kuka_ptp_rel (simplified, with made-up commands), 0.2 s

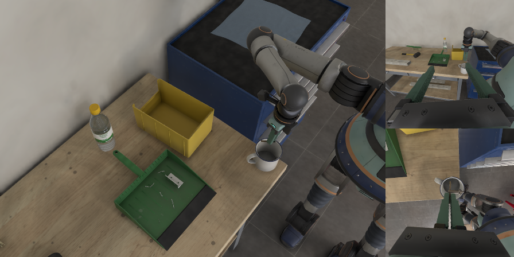R joints 108 89 -87 141 -76 108 152, 249 -336 1055, -1 -10 -100, -99 16 0, 4. L joints 51 26 -1 132 -79 86 6, 324 64 1271, 16 -96 -24, -98 -18 7, 80. Torso joints 379. Camera 885 -133 2046, -43 -35 -83, -64 77 1

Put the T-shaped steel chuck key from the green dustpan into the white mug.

R: PTP_REL {A1 -3.50, A2 1.35, A3 -2.30, A4 1.88, A5 -4.62, A6 -3.62, A7 -0.21}
R: GRIP(0.2)
